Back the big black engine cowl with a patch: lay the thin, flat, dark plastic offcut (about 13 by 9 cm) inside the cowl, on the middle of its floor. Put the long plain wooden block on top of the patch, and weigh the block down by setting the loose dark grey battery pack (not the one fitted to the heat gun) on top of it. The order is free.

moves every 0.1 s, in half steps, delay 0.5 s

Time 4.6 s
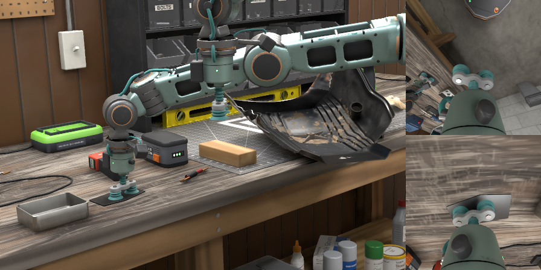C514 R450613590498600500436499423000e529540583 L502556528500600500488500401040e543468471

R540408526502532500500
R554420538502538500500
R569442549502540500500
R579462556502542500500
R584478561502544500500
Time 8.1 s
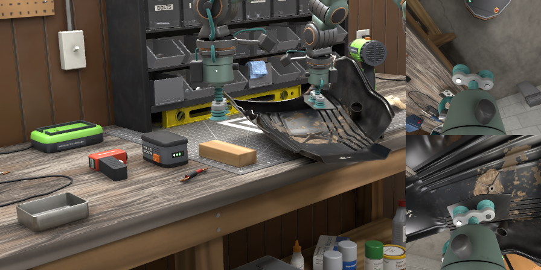C514 R571583674498599515486485598000e582467621 L502556528500600500488500401040e543468471

R501562508
R503572510500502500500
R503574508
R501568508
R499556506
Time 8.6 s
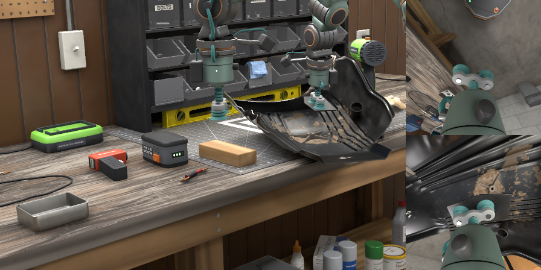C514 R571585674498599515486485598000e581468623 L502556528500600500488500401040e543468471

R499544506
R500532504
R502522502500502500500
R500512502
R500512502
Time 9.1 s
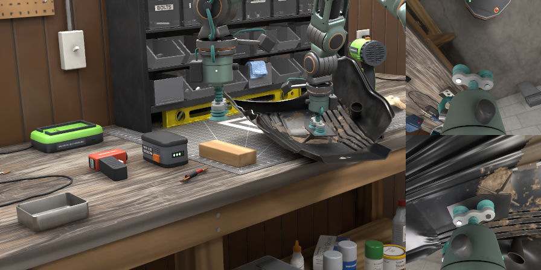C514 R572603676498599514487486598000e578481633 L502556528500600500488500401040e543468471

hold
hold
R500512502498500502530
hold
hold
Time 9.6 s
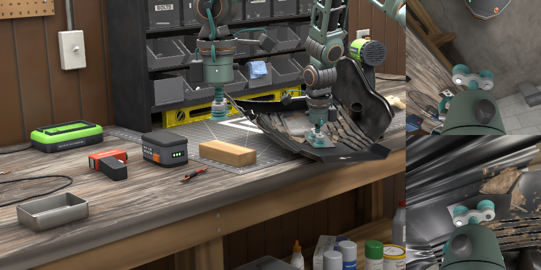C514 R572609677499599515488485598000e577487636 L502556527500600501488501401040e543468471

hold
hold
hold
R502498498
R502494498
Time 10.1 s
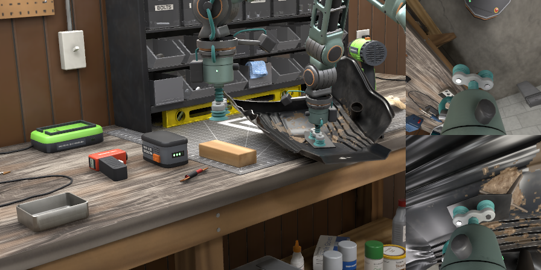C514 R572610677499599515488485598040e577487636 L502556527500600501488501401040e543468471

R500480496
R501460494
R499436490
R496416483e507438452
R484408480500496500500e504434442
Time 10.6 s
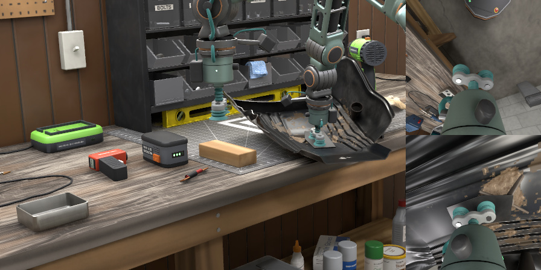C514 R572610677498599514488486598040e577487637 L502556528500600500488500401040e543468471

R470408475498490498500
R451418473496484498500
R431434471494480495500
R417454469494478495500
R407472468494478497500
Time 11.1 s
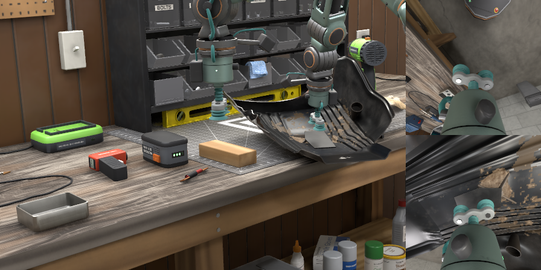C514 R571595675498599514488485598040e579477630 L502556528500600500488500401040e543468471

R403488470494476497500
R401498470492476497500
R401506470492476497500
R403514468492476499500
R407524470494476499500e450540495
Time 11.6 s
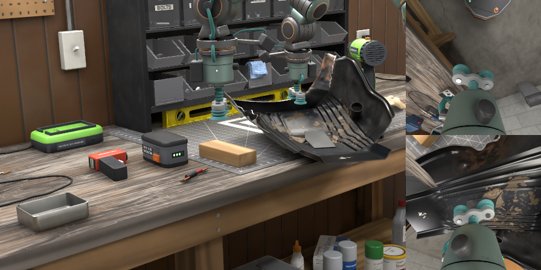C514 R554577667498599511471489595040e576465615 L502556528500600500488500401040e543468471

R413532471494478499500e448546495
R424538474494482499500
R438542478496486500500
R453540483498490502500
R467536487498494502500
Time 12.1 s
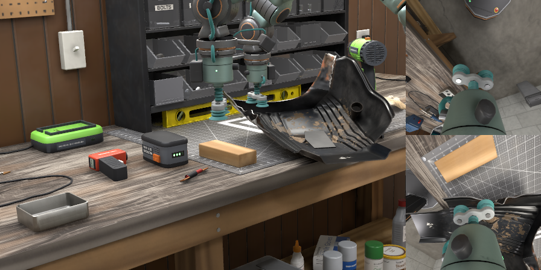C514 R528578659499600504450496587040e566471611 L502556528500600500488500401040e543468471

R481524492
R492510497
hold
hold
hold
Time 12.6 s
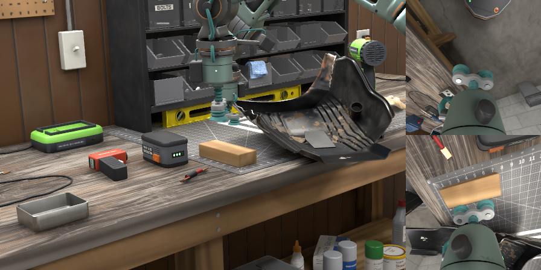C514 R510589654500600500439500579040e554483611 L502556528500600500488500401040e543468471

hold
R505522494
R507544491500498500500
R507552493
R504550496500500500460
R500540498
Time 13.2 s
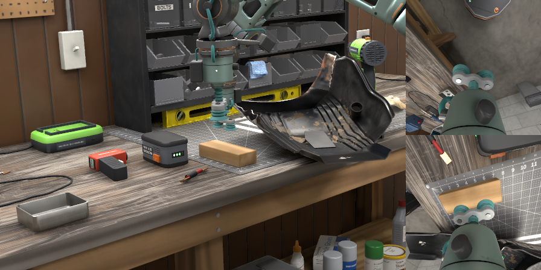C514 R509591653500600500438500579040e552486612 L502556528500600500488500401040e543468471

R500528498
hold
R502504500
hold
hold
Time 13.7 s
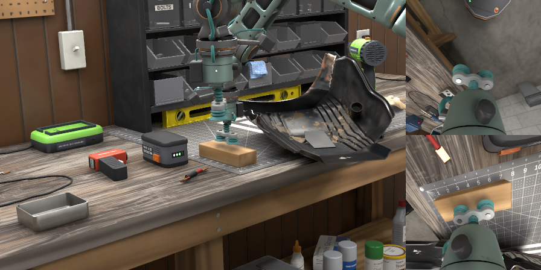C514 R510601652500600500438500578040e550491613 L502556528500600500488500401040e543468471

hold
hold
R500482500
R500458500
R500432502
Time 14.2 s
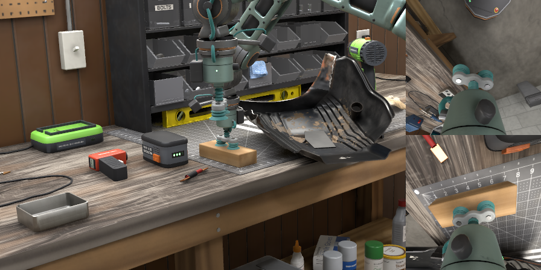C514 R510604651500600500438500578000e549494614 L502556528500600500488500401040e543468471

R504412500
R514400503502504500500e533434475
R527400511504512500500
R546408521504518500500
R565422529504520500500
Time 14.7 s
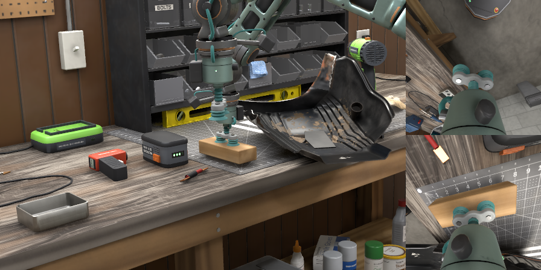C514 R510601652500600500438500578000e550491613 L502556528500600500488500401040e543468471

R583444537506522501500
R592464540506524501500
R598482540506524501500
R598494542506524501500e537476508
R600502544506524503500e535484512
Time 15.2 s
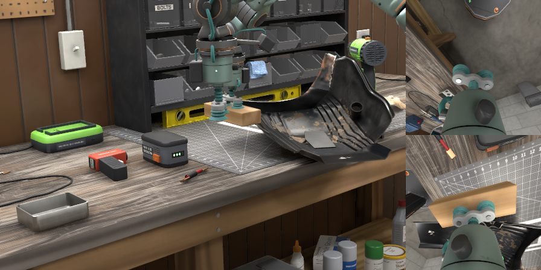C514 R515576654499600502444498583000e560474608 L502556528500600500488500401040e543469471

R600506542506524503500e538488518
R596512540506522503500
R592516540506520503500
R583522535506518501500
R567526529504514500500
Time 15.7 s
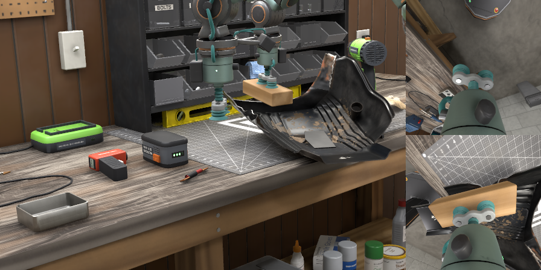C514 R540567664499600508463492593000e574463609 L502556528500600500488500401040e543468471

R550526521502508500500
R537522516502504500500
R519512508
hold
hold
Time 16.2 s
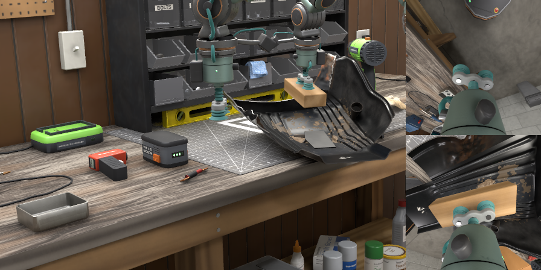C514 R565571674498599513482487598000e584462616 L502556528500600500488500401040e543468471

hold
R500526504
R499554510
R499574512
R497578514
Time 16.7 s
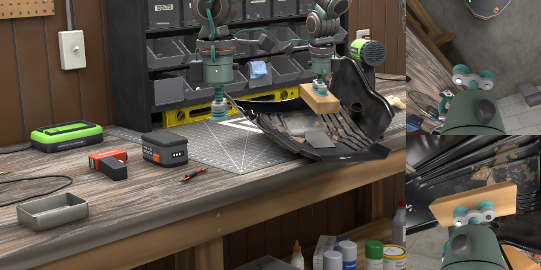C514 R573576677498599515486485598000e586463620 L502556528500600500488500401040e543468471

R499572512
R499558508
R500540504
R502526502
R500512502
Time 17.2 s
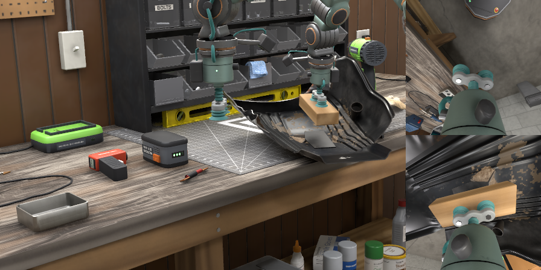C514 R573586678498599514486485598000e584470626 L502556528500600500488500401040e543468471

hold
hold
hold
hold
R500502500500500500530
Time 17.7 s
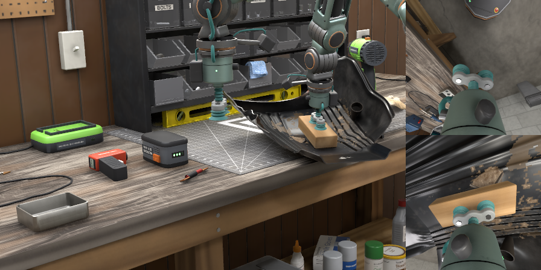C514 R573600681498599515486485598000e582480634 L502556528500600500488500401040e543468471

hold
hold
hold
hold
hold
R500498500
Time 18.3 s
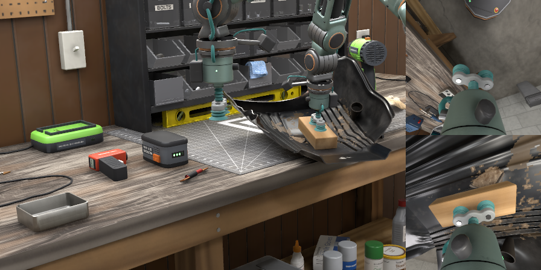C514 R573600681498599515486485598000e581480634 L502556528500600500488500401040e543468471

R500494500
R500478498
R501456494
R491434487
R478422482498498500500e499448450
R456422477498496500500
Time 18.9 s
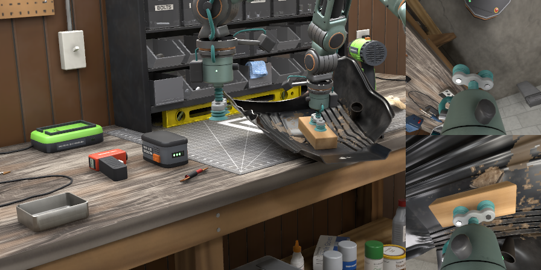C514 R573600681498599515486485598040e582480634 L502556528500600500488500401040e543468471

R430436475496492498500
R410458475496490498500
R400474476496488498500
R398488475496486498500
R396494477496486498500
